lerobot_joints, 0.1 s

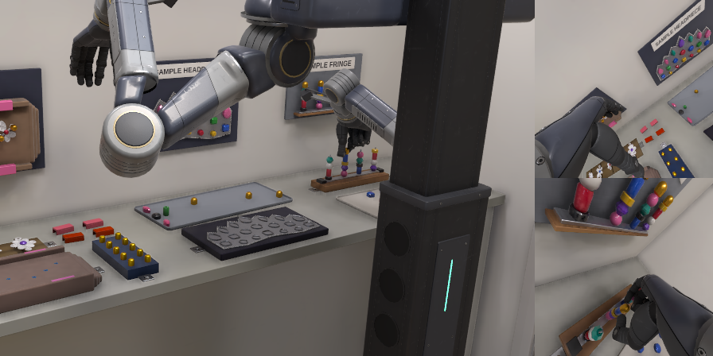R joints 45 18 -56 106 -23 -102 64, 452 -296 900, 2 -4 -100, 49 -87 4, 13, tips 18 27 106, 17 67 108, 7 43 73, -10 40 63, -22 39 58. L joints 91 69 -43 116 79 -104 10, 355 402 1149, 0 0 -100, -100 0 0, 96, tips 15 12 123, 21 -106 124, 4 -106 125, -13 -107 122, -28 -104 102. Torso joints 625. Base. Camera -941 947 1434, 77 -55 -31, -57 -82 6
{"right_j1.pos": 44.6, "right_j2.pos": 18.1, "right_j3.pos": -55.5, "right_j4.pos": 106.0, "right_j5.pos": -22.9, "right_j6.pos": -102.1, "right_j7.pos": 64.5, "right_grip.pos": 13, "right_thumb_x.pos": 17.5, "right_thumb_y.pos": 27.1, "right_thumb_z.pos": 106.0, "right_index_x.pos": 17.2, "right_index_y.pos": 67.0, "right_index_z.pos": 107.8, "right_middle_x.pos": 6.7, "right_middle_y.pos": 43.1, "right_middle_z.pos": 72.8, "right_ring_x.pos": -9.7, "right_ring_y.pos": 39.8, "right_ring_z.pos": 62.6, "right_little_x.pos": -21.6, "right_little_y.pos": 39.2, "right_little_z.pos": 58.0, "left_j1.pos": 91.2, "left_j2.pos": 69.3, "left_j3.pos": -42.9, "left_j4.pos": 116.0, "left_j5.pos": 79.4, "left_j6.pos": -104.3, "left_j7.pos": 10.0, "left_grip.pos": 100, "left_thumb_x.pos": 15.0, "left_thumb_y.pos": 12.0, "left_thumb_z.pos": 123.1, "left_index_x.pos": 21.1, "left_index_y.pos": -105.6, "left_index_z.pos": 124.2, "left_middle_x.pos": 4.0, "left_middle_y.pos": -106.2, "left_middle_z.pos": 125.3, "left_ring_x.pos": -12.6, "left_ring_y.pos": -106.9, "left_ring_z.pos": 121.5, "left_little_x.pos": -28.2, "left_little_y.pos": -104.4, "left_little_z.pos": 102.2, "t1.pos": 624.7, "forward.pos": 0.0, "left.pos": 0.0, "turn_left.pos": 0.0}

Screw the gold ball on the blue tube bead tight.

{"right_j1.pos": 58.5, "right_j2.pos": 9.2, "right_j3.pos": -57.6, "right_j4.pos": 112.3, "right_j5.pos": -15.5, "right_j6.pos": -84.9, "right_j7.pos": 35.4, "right_grip.pos": 13, "right_thumb_x.pos": 17.7, "right_thumb_y.pos": 27.2, "right_thumb_z.pos": 105.9, "right_index_x.pos": 17.2, "right_index_y.pos": 65.9, "right_index_z.pos": 107.8, "right_middle_x.pos": 5.7, "right_middle_y.pos": 43.1, "right_middle_z.pos": 73.8, "right_ring_x.pos": -9.8, "right_ring_y.pos": 39.9, "right_ring_z.pos": 63.7, "right_little_x.pos": -21.4, "right_little_y.pos": 39.5, "right_little_z.pos": 58.8, "left_j1.pos": 91.2, "left_j2.pos": 69.2, "left_j3.pos": -43.0, "left_j4.pos": 116.1, "left_j5.pos": 79.2, "left_j6.pos": -104.2, "left_j7.pos": 9.9, "left_grip.pos": 100, "left_thumb_x.pos": 15.0, "left_thumb_y.pos": 12.0, "left_thumb_z.pos": 123.1, "left_index_x.pos": 21.1, "left_index_y.pos": -105.6, "left_index_z.pos": 124.2, "left_middle_x.pos": 4.0, "left_middle_y.pos": -106.2, "left_middle_z.pos": 125.3, "left_ring_x.pos": -12.6, "left_ring_y.pos": -106.9, "left_ring_z.pos": 121.5, "left_little_x.pos": -28.2, "left_little_y.pos": -104.4, "left_little_z.pos": 102.2, "t1.pos": 625.2, "forward.pos": 0.0, "left.pos": 0.0, "turn_left.pos": 0.0}
